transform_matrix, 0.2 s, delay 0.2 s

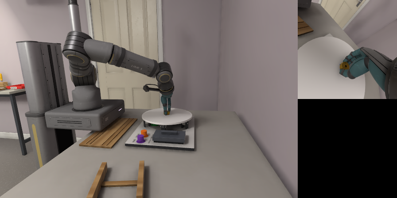R 437 43 71, 0 -1 -100, 3 100 -1, 20, tips 13 23 104, 20 55 105, 5 56 105. Base. Camera 570 -766 319, -25 94 -22, 97 24 -5
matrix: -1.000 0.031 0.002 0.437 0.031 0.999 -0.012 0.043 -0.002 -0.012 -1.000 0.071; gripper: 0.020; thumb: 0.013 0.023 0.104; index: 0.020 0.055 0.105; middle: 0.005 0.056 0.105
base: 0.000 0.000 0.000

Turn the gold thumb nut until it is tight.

matrix: -0.587 0.809 -0.003 0.438 0.809 0.587 -0.006 0.043 -0.003 -0.006 -1.000 0.071; gripper: 0.005; thumb: 0.014 0.038 0.099; index: 0.018 0.046 0.103; middle: 0.004 0.047 0.102
